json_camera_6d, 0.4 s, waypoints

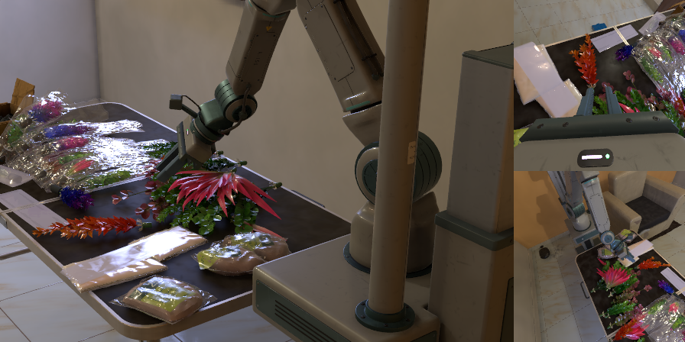R -192 1 1758, -68 63 39, -13 -62 77, 22. Camera 793, 1 -93 -37
{"arm": {"position": [-0.192, 0.001, 1.758], "rotation": [-0.725, -0.473, -0.500, -0.129, -0.620, 0.774], "gripper": 0.022}}

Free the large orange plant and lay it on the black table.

{"done": true}
